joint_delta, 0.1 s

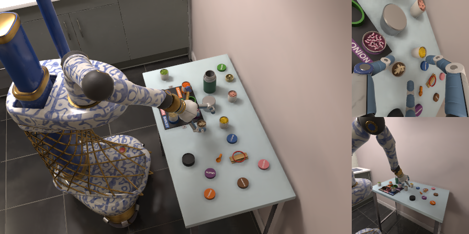R joints 57 57 51 128 23 -19 -21, 549 -13 819, 59 26 -76, 70 -63 33, 76, tips 0 -46 147, 39 23 147, -39 23 146. Torso joints 526. Camera 634 -973 2139, -12 58 -80, 99 13 -6

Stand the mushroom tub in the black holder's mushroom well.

R500518499500493487501496t500503500i497498500m502498500
